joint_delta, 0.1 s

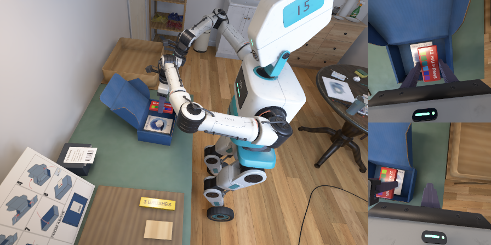R joints 119 45 -107 112 92 -78 67, 496 -187 172, 35 -1 -94, -1 -100 0, 0. L joints 97 7 -88 79 91 -92 69, 491 -19 120, 9 0 -100, -4 -100 0, 59. Torso joints 344. Base. Camera 398 710 826, -3 -67 -74, -99 -8 11

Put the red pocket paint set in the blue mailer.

R500501500501500501499500 L499504501505499503500492 B500500500
